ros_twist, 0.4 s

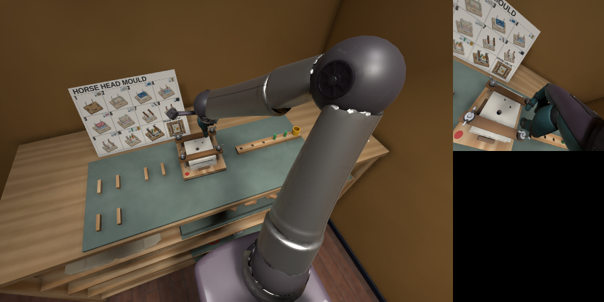R 546 30 193, -1 -1 -100, 98 -18 -1, 8, tips 16 31 124, 15 63 125, 7 44 74, -10 40 66, -21 39 59. Base. Camera 13 130 751, 59 -20 -78, -32 -95 0

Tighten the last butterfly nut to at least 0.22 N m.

twist: {linear: {x: 0.049, y: 0.062, z: -0.021}, angular: {x: 0.01, y: -0.02, z: 1.44}}
gripper: {position: 0.008}
thumb: {thumb_x: 0.000, thumb_y: 0.000, thumb_z: 0.000}
index: {index_x: 0.000, index_y: 0.000, index_z: 0.000}
middle: {middle_x: 0.000, middle_y: 0.000, middle_z: 0.000}
ring: {ring_x: 0.000, ring_y: 0.000, ring_z: 0.000}
little: {little_x: 0.000, little_y: 0.000, little_z: 0.000}
cmd_vel: {linear: {x: 0.000, y: 0.000}, angular: {z: 0.000}}
